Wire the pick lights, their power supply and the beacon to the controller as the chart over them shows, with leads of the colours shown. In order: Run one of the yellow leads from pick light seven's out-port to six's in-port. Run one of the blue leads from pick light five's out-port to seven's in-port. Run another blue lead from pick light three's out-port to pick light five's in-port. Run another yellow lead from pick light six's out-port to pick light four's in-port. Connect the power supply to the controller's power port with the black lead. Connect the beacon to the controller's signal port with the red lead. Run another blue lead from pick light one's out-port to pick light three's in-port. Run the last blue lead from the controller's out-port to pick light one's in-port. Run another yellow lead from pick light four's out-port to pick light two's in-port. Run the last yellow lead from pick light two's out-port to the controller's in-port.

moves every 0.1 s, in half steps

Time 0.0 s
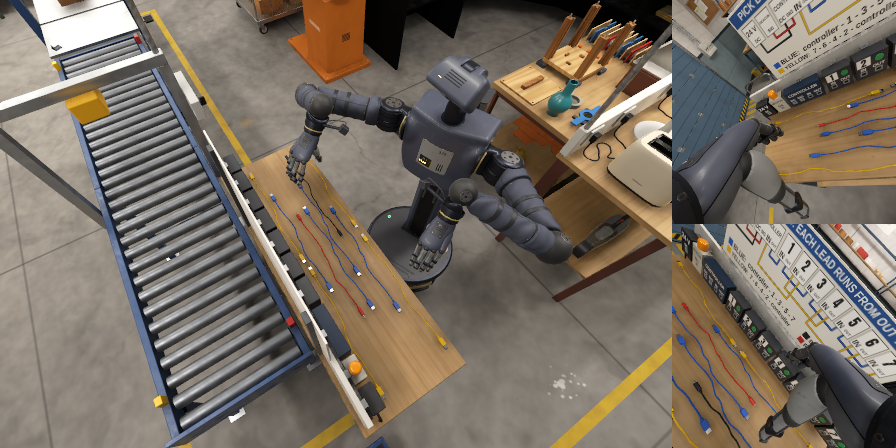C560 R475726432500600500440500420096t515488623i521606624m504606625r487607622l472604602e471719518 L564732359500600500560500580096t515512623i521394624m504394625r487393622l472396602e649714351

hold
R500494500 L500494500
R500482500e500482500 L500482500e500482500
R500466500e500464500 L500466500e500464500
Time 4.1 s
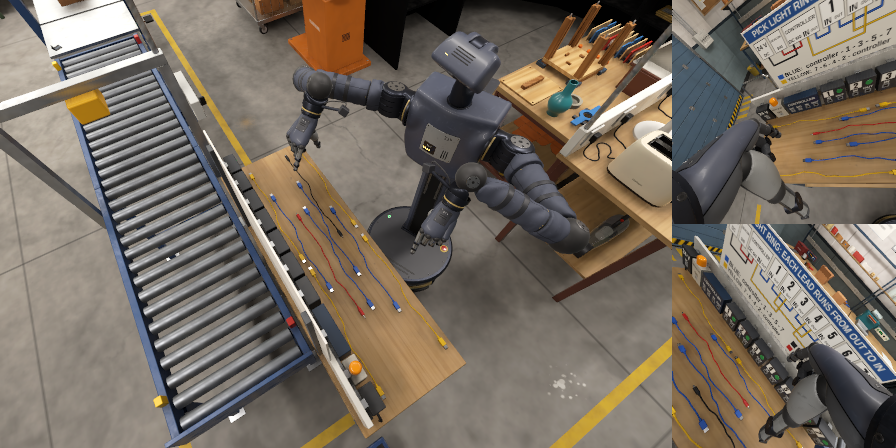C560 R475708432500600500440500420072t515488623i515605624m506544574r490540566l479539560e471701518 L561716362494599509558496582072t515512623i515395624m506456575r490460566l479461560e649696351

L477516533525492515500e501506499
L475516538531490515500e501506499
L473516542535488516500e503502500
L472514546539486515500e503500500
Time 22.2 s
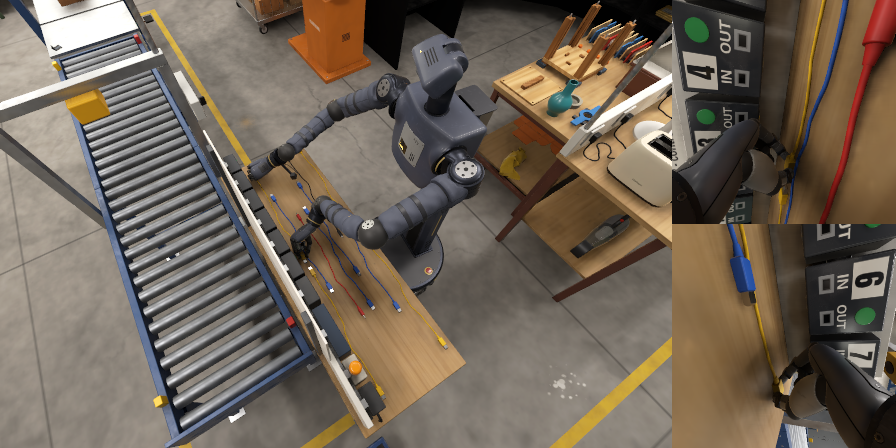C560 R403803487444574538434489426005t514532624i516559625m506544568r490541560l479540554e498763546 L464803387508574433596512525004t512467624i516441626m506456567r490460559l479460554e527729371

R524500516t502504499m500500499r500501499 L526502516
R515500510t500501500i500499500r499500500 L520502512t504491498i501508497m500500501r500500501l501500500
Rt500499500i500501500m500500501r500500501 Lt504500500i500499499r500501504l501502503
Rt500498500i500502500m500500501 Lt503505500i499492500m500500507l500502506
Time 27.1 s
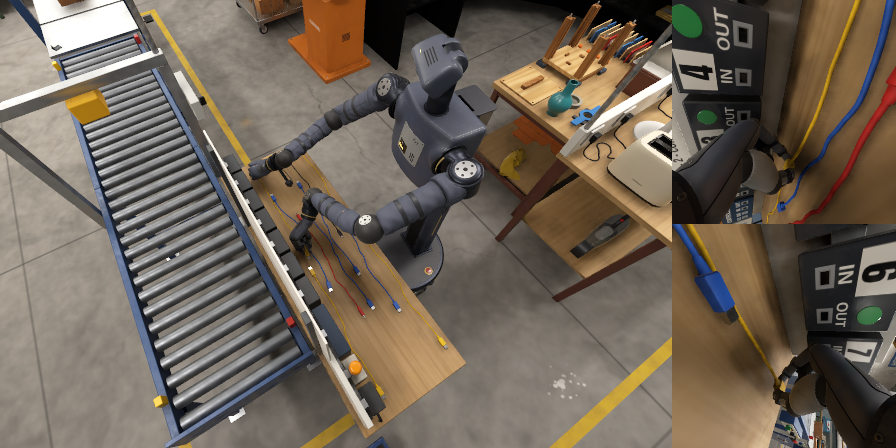C560 R407799488466574558414500449002t515535624i516560626m507544565r490541557l478540552e495765535 L466799391529574440590501544004t512468625i517444626m507456566r490460558l479461553e524729376

R514426506t501507498i501491497m500501498l500501499 L511426512e498452483
R517418506r500501500 L515418513e498454486
R517414506t501509497 L515414513m500499498r500499499l500499499e499454487
R518414508t501511497i501490497 L515414513e499452490
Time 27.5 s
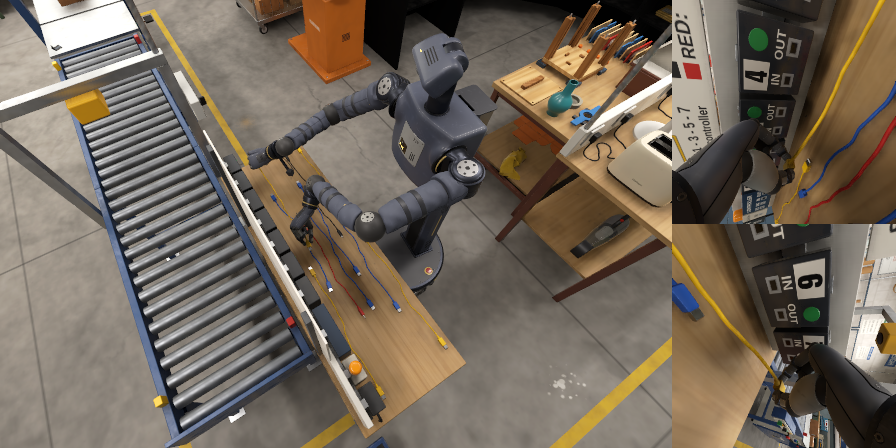C560 R410782490465574557414499449004t515534625i516560626m507545563r490542557l478541551e493761539 L469782393529575440590501544004t512468625i517444626m507456564r490459557l479460552e524719372

R520420506t501513496i501488496r500501499l500501500 L515420513e500458492
R517424506t501511497i501490497 L514426512r500498499l500499500e500456494
R514434506t501509498i501491498m500500499e483474505 L512434510e500444500
R513442505t501508498i501492498m500499500 L511440509e500430506
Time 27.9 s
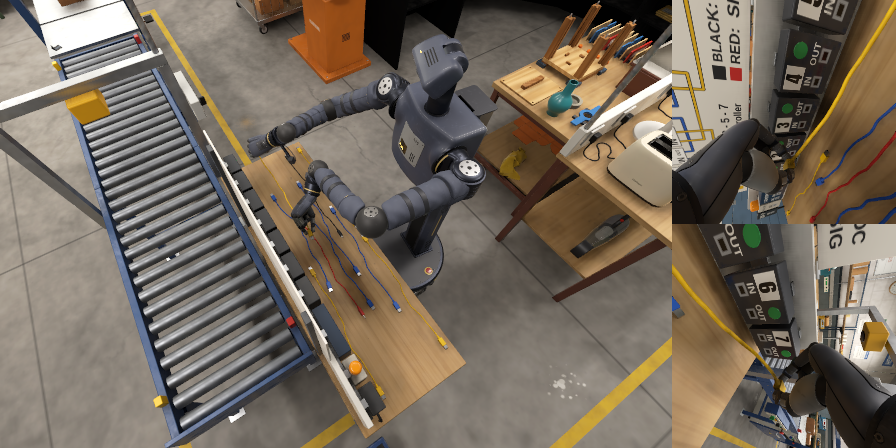C560 R414766491465574557414500449004t515534624i515561626m507545563r490543556l478542551e489756540 L472766396529575440590501544004t512468625i517444626m507455562r490457556l478458551e524709371

R513448505r500500501 L510446510e500432511
R511456503m500500501l501499501 L508456509e503446509
R506474503 L506474506e501468507
L501492501
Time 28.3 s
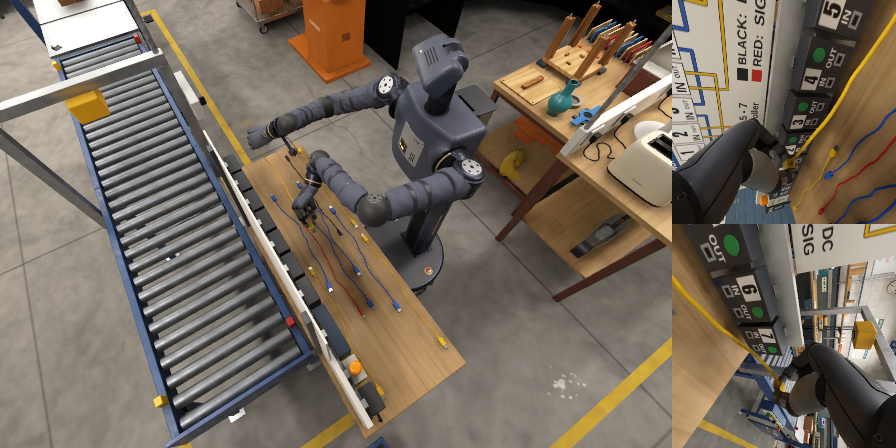C560 R416756492466574557414500449003t515534625i515561626m507545564r490543557l478541552e487753540 L474757398529574440590501544004t512468625i517444626m507455562r490457556l478458551e525697373

hold
hold
hold
B500500501
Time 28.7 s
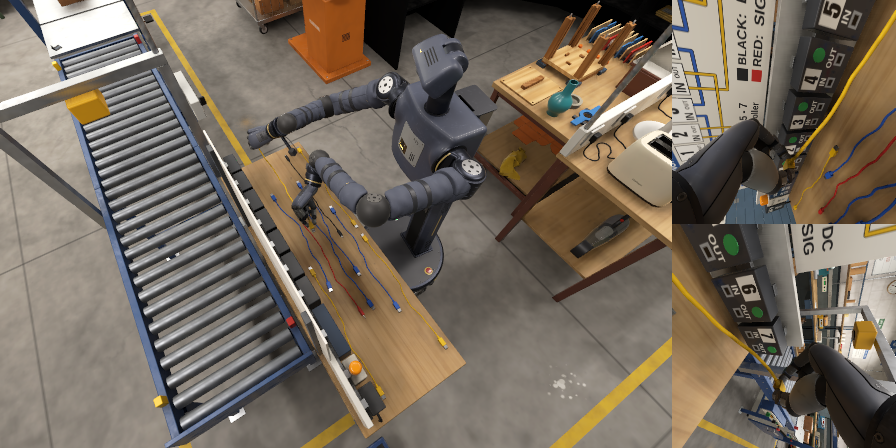C560 R416757492466574558414500449004t515534625i515561626m507545564r490543557l478541552e487753540 L474757397529574440590501544004t512468625i517444626m507455562r490457556l478458551e525697373

B502500510
B506500526
R500500494 L500502494 B509500541
R499500490 B510500545
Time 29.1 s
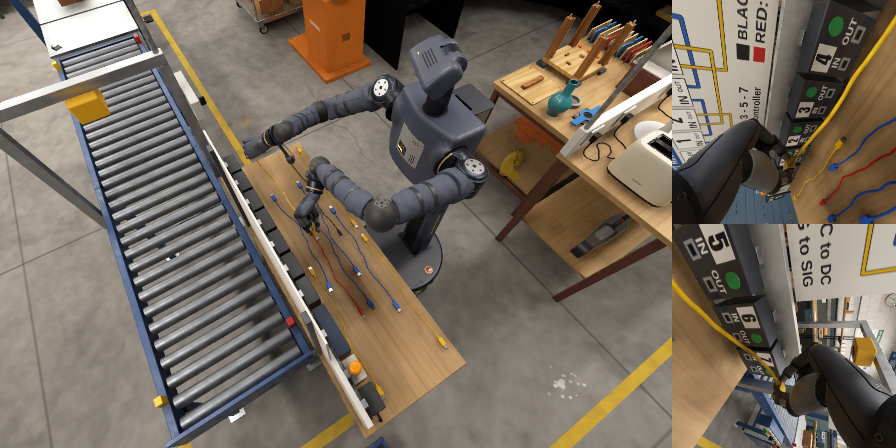C560 R413757479462574555418500443004t515534625i515561626m507545564r490543557l478541552e481753532 L477756389533574442586501550004t512468625i517444626m507455562r490457556l478458551e529697367

L502502493 B508500536
B504500517
R503498511 L501496510 B501500494
B500500472
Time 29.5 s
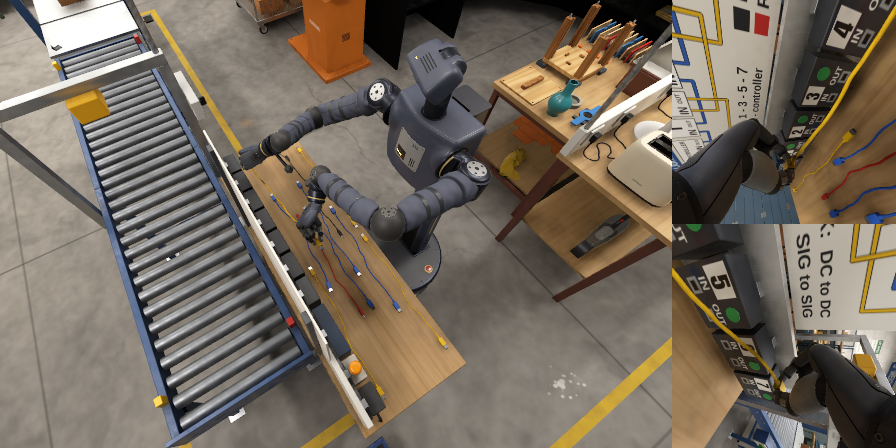C560 R411756469459574554420500439004t515534625i515561626m507545564r490543557l478541552e475753524 L479757382536575444584501554004t512468625i517444626m507455562r490457556l478458551e533697363

B500500455
R497502503 L497500503 B500500448
R499500501 B500500451
B500500464
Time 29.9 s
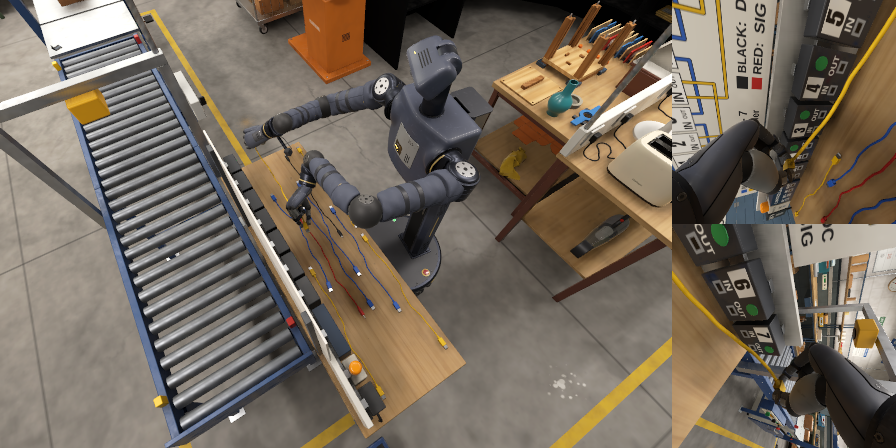C560 R412757493467574558413500450004t515534625i515561626m507545564r490543557l478541552e484753540 L469757397528574439590501543004t512468625i517444626m507455562r490457556l478458551e519697372

R503498497 B500500483
R502498493
L502500493
hold
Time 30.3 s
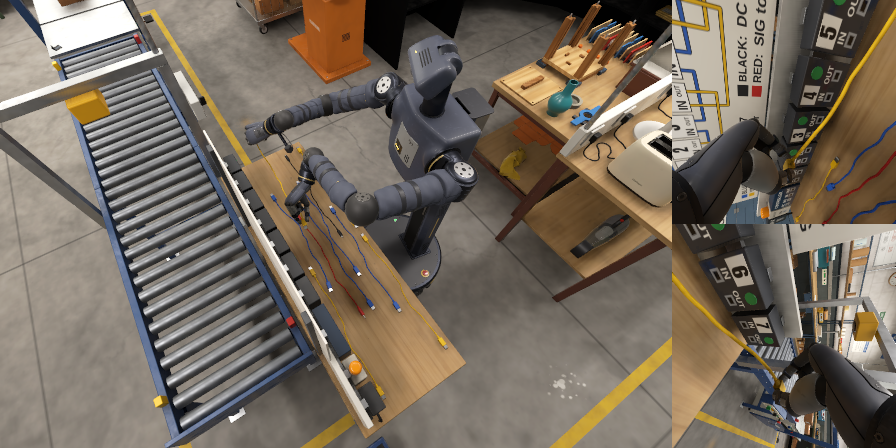C560 R414756497468574559412500453004t515534625i515561626m507545564r490543557l478541552e487753543 L467757400526574439592501540004t512468625i517444626m507455562r490457556l478458551e517697374

L500500500
hold
Lt505481494
R501500499
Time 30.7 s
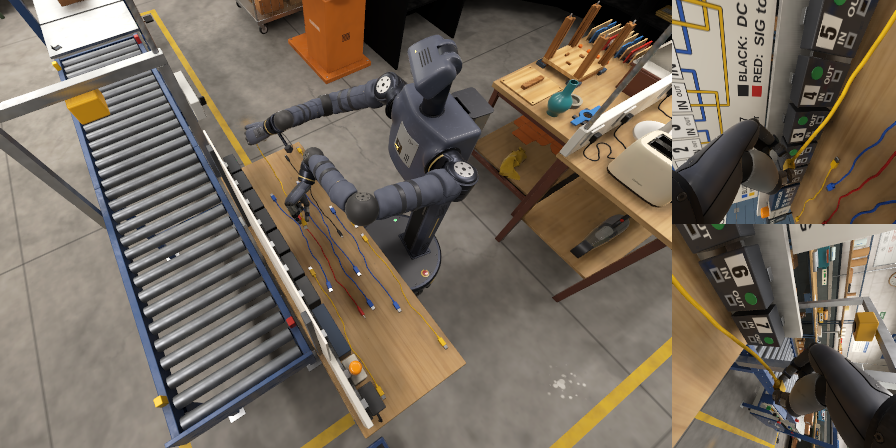C560 R414756497468574559412500453004t515534625i515561626m507545564r490543557l478541552e486753543 L467757401526574439592501540004t512468625i517444626m507455562r490457556l478458551e517697374

hold
hold
hold
R501500501500498500500 L501498504500502500500
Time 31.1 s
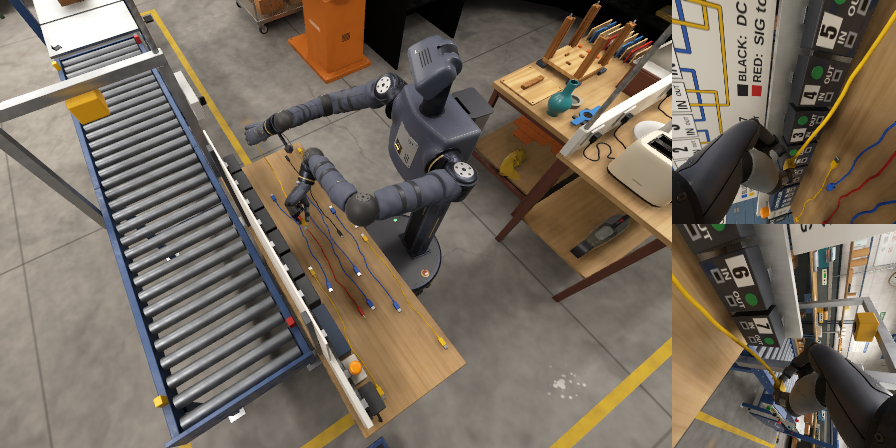C560 R414756497468574559412500453004t515534625i515561626m507545564r490543557l478541552e487753543 L467757400526574439591501540004t513469625i517444626m507455562r490457556l478458551e517697374

R503500503500484500500 L504490513500512500500
R507502504500470500500 L506480524501524501500
R510504507499464499500 L503478541501530501500
R510504507497464500500i502490497 L496482554501532501500
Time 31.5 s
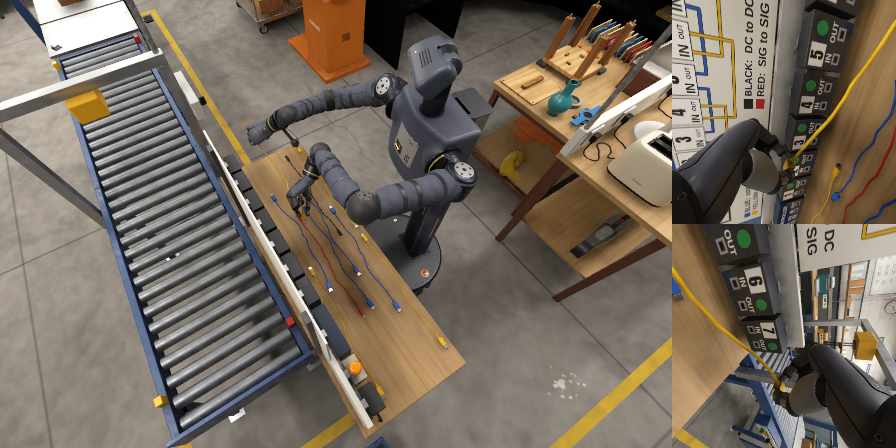C560 R415757498457574551424500435003t515534625i515561626m507545564r490543557l478541552e490752550 L467753407514575435597501523004t513469625i517444626m507455562r490457556l478458551e517694373

R506508506497462500500t502510497i502489497 L486488566503532500500
R503514506499462499500t502512496i502487496r499500499l500501499 L480494574503530500500e488490536
R503516506499462499500t502514495i502486495m500500499 L474500577501530501500
R503518506497462500500t501515495i502485494 L471504580501532501500
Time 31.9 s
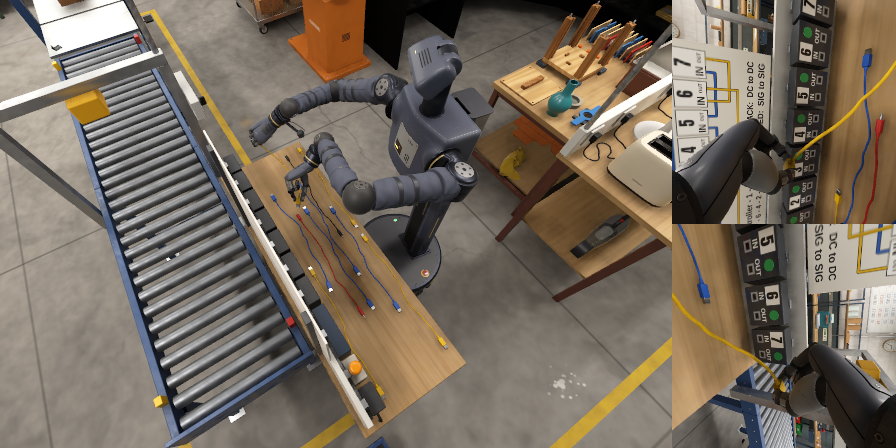C560 R415760498444575536446500416003t515534624i516560626m507545563r490543556l478542551e497749561 L462752423499576435600501500004t513469625i517444626m507455562r490457556l478458551e515693381

R503520506497462500500t502516495i503483494 L468510583503532500500e482538534
R501520504497464500500t502517494 L465514583503532500500e479570533
R499524501499462499500 L461522578503530503500e482582534
R496528501499462499500 L459526573503530503500e486582532
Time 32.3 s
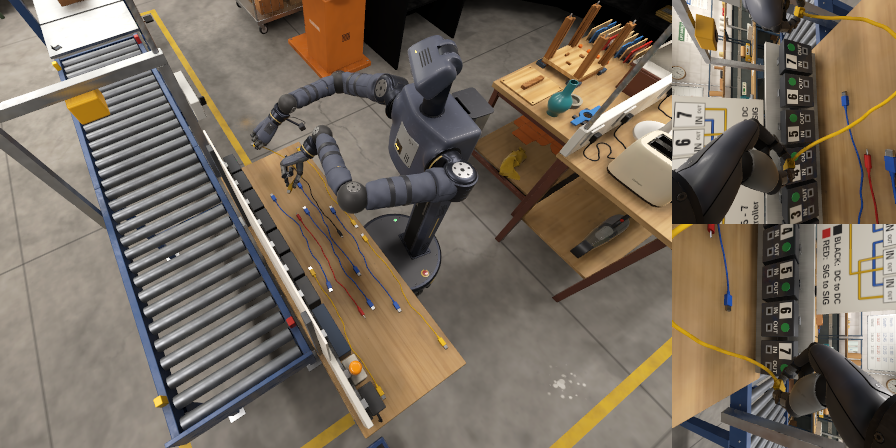C560 R415765498437575518472499404003t515535624i516560626m507545563r489543556l478542551e502744569 L453756441484577438597502477004t513469625i517444626m507455562r490457556l478458551e511705389

R496528501499462499500 L459532570503532503500e494582531
R494528500500462500500 L459536564503532503500e498566527
R492528500499462501500 L460538554503532503500e501556521
R490530498497462500500 L461542546501532501500e502548517
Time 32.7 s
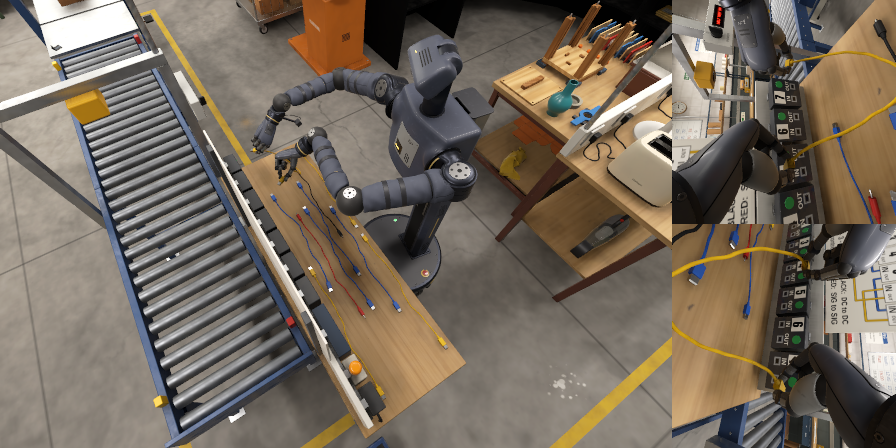C560 R413772498434576499499498400003t515535624i516560626m507545563r489543556l478542551e503742572 L444764455469577444589503455004t513469625i517444626m507455562r490457556l478458551e510719395

R489528497499462499500 L461544537501532501500
R487530495500462500500t502514495i501485494 L462544533504532502500e506538506
R487530495500462500500t502516495i502483494 L465546525504532502500e510546496
R486526494499462499500 L467546515503532503500e510540490
